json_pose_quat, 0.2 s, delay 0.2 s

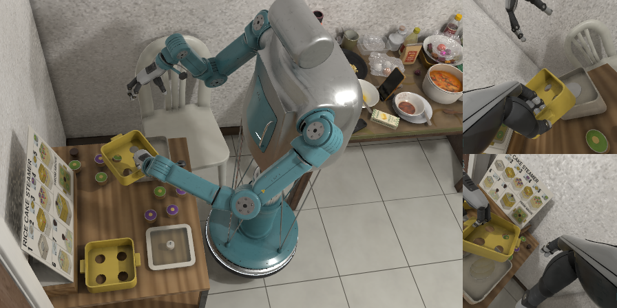R 467 -210 298, 0 0 -100, 100 0 0, 96, tips 15 -12 123, 21 106 124, 4 106 125. L 530 21 172, 4 -11 -99, -38 92 -11, 16, tips 16 -31 124, 24 -62 126, 7 -62 126. Base. Camera 664 953 1624, -25 -52 -81, -95 28 12
{"right": {"position": [0.467, -0.210, 0.298], "rotation": [0.000, 0.707, 0.707, 0.000], "gripper": 0.096, "thumb": [0.015, -0.012, 0.123], "index": [0.021, 0.106, 0.124], "middle": [0.004, 0.106, 0.125]}, "left": {"position": [0.530, 0.021, 0.172], "rotation": [0.010, -0.195, 0.979, -0.056], "gripper": 0.016, "thumb": [0.016, -0.031, 0.124], "index": [0.024, -0.062, 0.126], "middle": [0.007, -0.062, 0.126]}, "base": [0.000, 0.000, 0.000]}

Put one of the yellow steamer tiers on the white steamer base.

{"left": {"position": [0.506, -0.016, 0.160], "rotation": [0.001, -0.046, 0.997, -0.061], "gripper": 0.001, "thumb": [0.017, -0.047, 0.119], "index": [0.023, -0.053, 0.123], "middle": [0.006, -0.053, 0.121]}}
